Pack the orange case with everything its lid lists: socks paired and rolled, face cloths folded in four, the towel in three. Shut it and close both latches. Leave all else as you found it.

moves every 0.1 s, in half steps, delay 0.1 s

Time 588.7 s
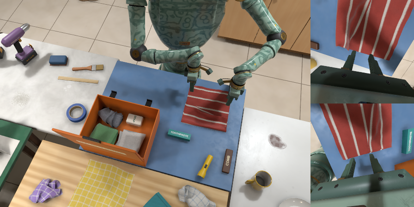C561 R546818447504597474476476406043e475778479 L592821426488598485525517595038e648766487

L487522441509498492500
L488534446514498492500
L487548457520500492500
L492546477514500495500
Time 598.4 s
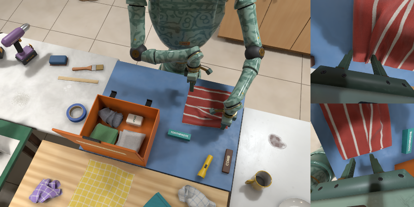C561 R546817447504597474476476406043e475778479 L587841405499600501526500597054e619769467

hold
L501502504
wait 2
L499502496
L496502487
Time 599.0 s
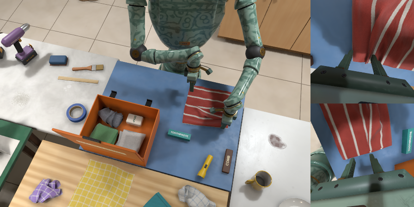C561 R546817447504597474476476406043e475778479 L587841406499600501526500597054e621770468

L495502483
L495502480
L495502480
L496500484
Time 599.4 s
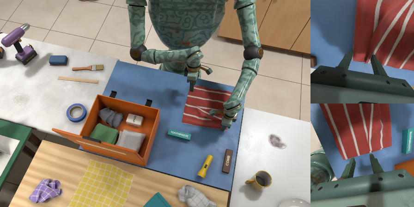C561 R546817448504596474476476406043e475778479 L586841402499600501526499597054e617768466

L498486489
L500472494500500500475
L500470494
L496476490499500501471
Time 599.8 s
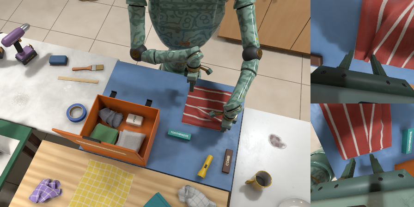C561 R546818447504597474476476406043e475778479 L586838400499600501526499597036e615767464

L495480488
L496480490
hold
L500496500
